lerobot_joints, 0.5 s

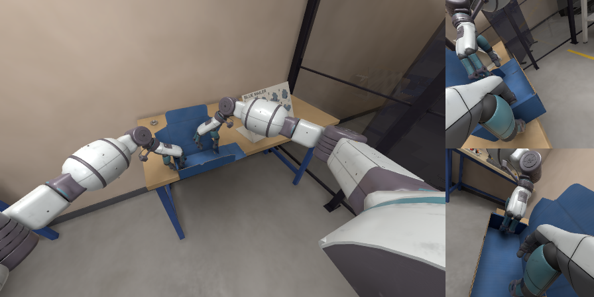R joints 68 47 -61 83 92 -62 -40, 748 -238 96, 0 0 -100, 42 91 0, 54, tips 21 21 153, 30 95 155, 6 96 154. L joints 72 23 -73 73 92 -62 -50, 725 -53 33, 0 0 -100, -1 100 0, 3, tips 20 -47 152, 27 -70 154, 6 -71 154. Torso joints 556. Base. Head -25 42. Camera 120 -35 663, 67 -31 -67, -42 -91 0
{"right_j1.pos": 68.0, "right_j2.pos": 47.3, "right_j3.pos": -61.2, "right_j4.pos": 82.9, "right_j5.pos": 91.5, "right_j6.pos": -62.0, "right_j7.pos": -40.5, "right_grip.pos": 45, "right_thumb_x.pos": 21.4, "right_thumb_y.pos": 21.4, "right_thumb_z.pos": 153.3, "right_index_x.pos": 30.0, "right_index_y.pos": 95.4, "right_index_z.pos": 154.8, "right_middle_x.pos": 6.0, "right_middle_y.pos": 96.1, "right_middle_z.pos": 154.3, "left_j1.pos": 72.5, "left_j2.pos": 22.6, "left_j3.pos": -73.3, "left_j4.pos": 73.1, "left_j5.pos": 91.6, "left_j6.pos": -61.6, "left_j7.pos": -49.5, "left_grip.pos": 3, "left_thumb_x.pos": 20.3, "left_thumb_y.pos": -46.7, "left_thumb_z.pos": 151.9, "left_index_x.pos": 27.4, "left_index_y.pos": -69.8, "left_index_z.pos": 153.9, "left_middle_x.pos": 5.9, "left_middle_y.pos": -70.9, "left_middle_z.pos": 153.6, "t1.pos": 555.9, "forward.pos": 0.0, "left.pos": 0.0, "turn_left.pos": 0.0, "pan.pos": -25.0, "tilt.pos": 41.9}

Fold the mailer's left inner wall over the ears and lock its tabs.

{"right_j1.pos": 68.3, "right_j2.pos": 48.0, "right_j3.pos": -61.0, "right_j4.pos": 84.5, "right_j5.pos": 91.1, "right_j6.pos": -62.3, "right_j7.pos": -38.2, "right_grip.pos": 47, "right_thumb_x.pos": 21.4, "right_thumb_y.pos": 19.5, "right_thumb_z.pos": 153.3, "right_index_x.pos": 30.1, "right_index_y.pos": 96.1, "right_index_z.pos": 154.9, "right_middle_x.pos": 6.0, "right_middle_y.pos": 95.6, "right_middle_z.pos": 154.2, "left_j1.pos": 72.2, "left_j2.pos": 22.8, "left_j3.pos": -73.4, "left_j4.pos": 73.5, "left_j5.pos": 91.4, "left_j6.pos": -61.4, "left_j7.pos": -49.3, "left_grip.pos": 0, "left_thumb_x.pos": 25.4, "left_thumb_y.pos": -78.1, "left_thumb_z.pos": 137.8, "left_index_x.pos": 29.0, "left_index_y.pos": -48.3, "left_index_z.pos": 144.5, "left_middle_x.pos": 6.2, "left_middle_y.pos": -60.4, "left_middle_z.pos": 148.5, "t1.pos": 555.9, "forward.pos": 0.0, "left.pos": 0.1, "turn_left.pos": 0.0, "pan.pos": -24.9, "tilt.pos": 41.9}
